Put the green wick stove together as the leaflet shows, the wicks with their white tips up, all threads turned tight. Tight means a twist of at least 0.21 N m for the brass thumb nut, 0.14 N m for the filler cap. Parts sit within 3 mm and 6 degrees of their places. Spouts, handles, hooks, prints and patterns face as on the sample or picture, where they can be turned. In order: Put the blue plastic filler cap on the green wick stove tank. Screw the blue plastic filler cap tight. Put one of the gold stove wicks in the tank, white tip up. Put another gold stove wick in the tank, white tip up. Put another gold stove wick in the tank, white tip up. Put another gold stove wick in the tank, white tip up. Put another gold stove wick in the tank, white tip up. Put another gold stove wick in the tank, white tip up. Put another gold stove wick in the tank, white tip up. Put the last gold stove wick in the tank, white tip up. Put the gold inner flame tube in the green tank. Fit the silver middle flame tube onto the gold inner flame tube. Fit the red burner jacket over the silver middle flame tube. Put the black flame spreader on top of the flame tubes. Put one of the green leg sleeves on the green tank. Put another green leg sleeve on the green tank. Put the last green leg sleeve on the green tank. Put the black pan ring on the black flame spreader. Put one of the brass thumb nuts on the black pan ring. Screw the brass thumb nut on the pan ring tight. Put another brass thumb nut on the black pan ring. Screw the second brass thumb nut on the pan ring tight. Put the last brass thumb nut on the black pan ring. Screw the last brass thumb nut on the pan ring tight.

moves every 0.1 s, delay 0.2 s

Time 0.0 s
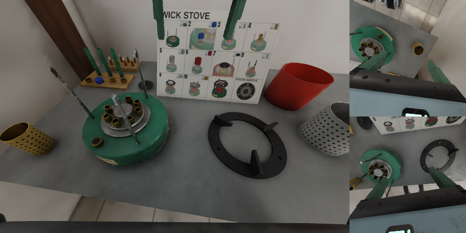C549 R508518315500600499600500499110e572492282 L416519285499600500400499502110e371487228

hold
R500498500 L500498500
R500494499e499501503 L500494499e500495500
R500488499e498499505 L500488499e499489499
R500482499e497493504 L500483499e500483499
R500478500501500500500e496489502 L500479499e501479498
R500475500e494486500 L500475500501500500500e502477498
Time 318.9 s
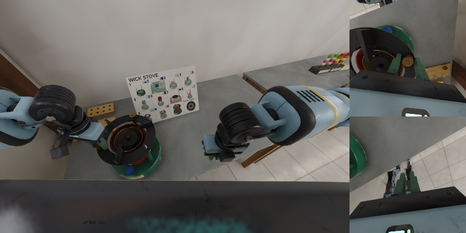C549 R534607291499600501600501505012e612542292 L429602302499600501400499508035e361549266

L500499500500445500500
L500499500501445500500
L500501500501445500500
L500500500500445500500
L500500501500445500500e501498501
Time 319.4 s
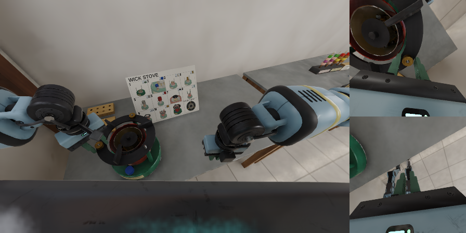C549 R534607291499600501600501505012e612542292 L429602301499600501442500418035e361549266

L500500500500444500500
L500500500500444500500
L500501500500445500500
L500500500501445500500
L500500500501445500500e500498500
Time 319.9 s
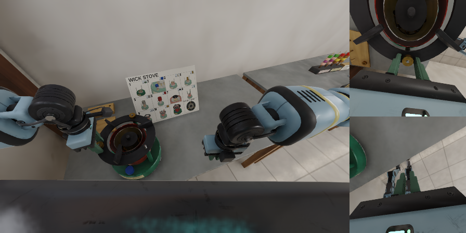C549 R534607291499600501600501505012e612542292 L429602302499600500542501409035e361550266

L500500500500446500500
L500500500500445500500
L500499500500444500500
L500500500500445500500
L500500500500445500500e501499501
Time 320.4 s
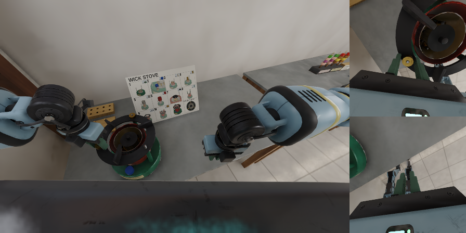C549 R534607291499600501600501505012e612542292 L429602302499600501599501490035e361550265

L500500500500445501500
L500500500500445501500
L500500500500445500500
L500500500501445500500
L500500500500449500500e499498499
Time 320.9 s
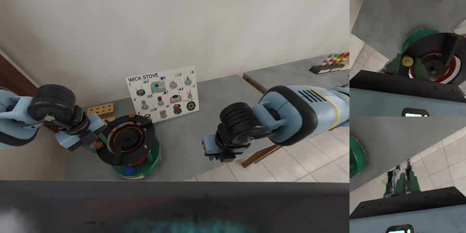C549 R534607291499600501600501505012e612542292 L430602301499600500559500581035e362550266

L500500500500468500500
L500500500500489500500
hold
L500500500500500500500
hold
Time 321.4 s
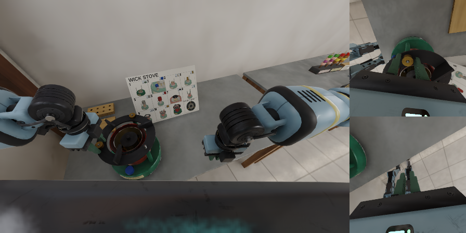C549 R534607291499600501600501505012e612542292 L430602302499600500503500600035e361550266

L500500500500501500484
L500500500500503500500
L500500500500508500500
L500500500500526500500
L500500500500545500500
L500500500500553500500
L500500500500555500490e500497500
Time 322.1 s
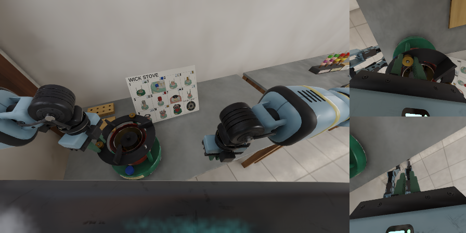C549 R534607291499600501600501505012e612542292 L430602302499600501522500597026e361550266

L500500500500555500500
L500500500499555500500
L500500500499555500500
L500500500500555500500
L500500500500555500500e500497500
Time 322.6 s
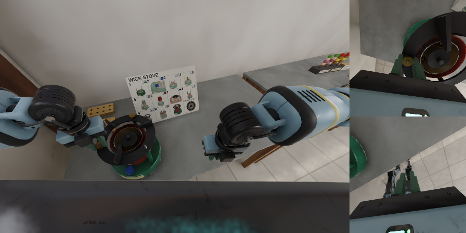C549 R534607291499600501600501505012e612542292 L429602302499600501595501532026e361550266

L500500500500555500500
L500500500500555500500
L500500500499555500500
L500500500499555500500
L500500500500555500500e501497501
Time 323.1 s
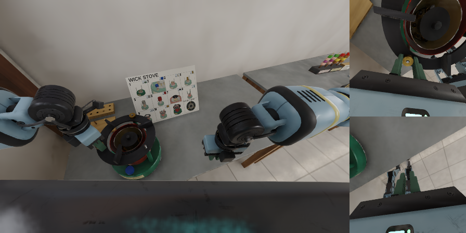C549 R534607291499600501600501505012e612542292 L429602302499600501576501434025e361550266

L500500500500556500500
L500500500499555500500
L500500500499555500500
L500500500499555500500
L500500500499555500500e500497501
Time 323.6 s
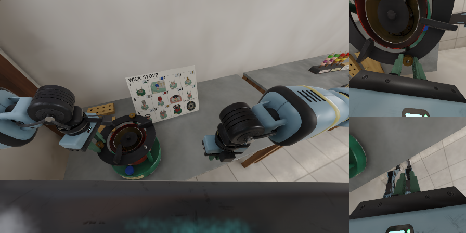C549 R534607291499600501600501505012e612542292 L429602302499600501482501402025e361549266

L500500500499555500500
L500500500499556500500
L500500500500555500500
L500500500500555500500
L500500500500555500500e501497501
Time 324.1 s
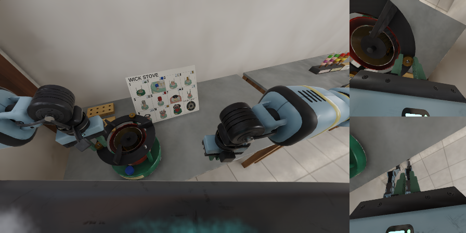C549 R534607291499600501600501505012e612542292 L429602302499600501406500466025e361549266

L500500500500555500500
L500500500500552500500
L500500500500532500500
L500500500500511500500
hold
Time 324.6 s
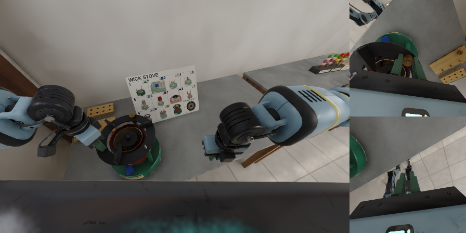C549 R534607291499600501600501505012e612542292 L429602302499600501422499562025e361549265

hold
L500500500500498500510
L500500500500492500500
L500500500500473500500
L500500500500455500500e501498501
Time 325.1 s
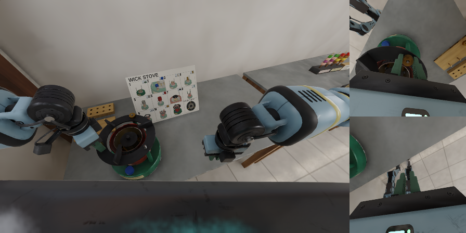C549 R534607291499600501600501505012e612542292 L429602302499600501428499569032e361549265

L500500500500447500500
L500500500500445500500
L500500500500445500500
L500500500500445500500
L500500500500445500500e500499500
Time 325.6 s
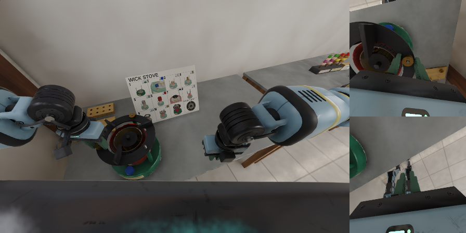C549 R534607291499600501600501505012e612542292 L429602302499600501400499497035e361549266

L500500500500445500500
L500500500500445500500
L500500500500445500500
L501500500501445500500
L501500500501445500500e500498500
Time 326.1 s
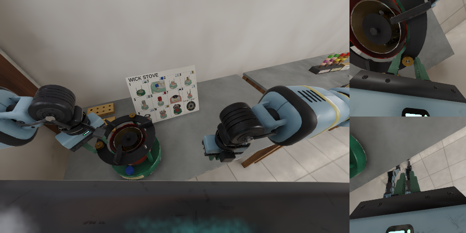C549 R534607291499600501600501505012e612542292 L429602302499600500451500413035e361550266

L500500500500445500500
L499500500500445500500
L500501500500445500500
L500500500500445500500
L500500500500445500500e501498501
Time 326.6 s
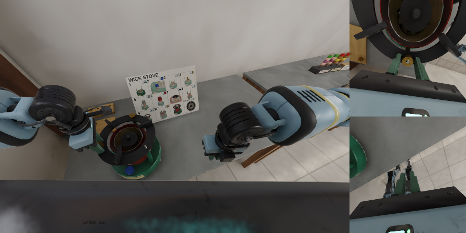C549 R534607291499600501600501505012e612542292 L429602302499600501551501414035e361550266

L500500500500445500500
L500499500500445500500
L500500500500445501500
L500500500500445501500
L500500500501445500500e500499500
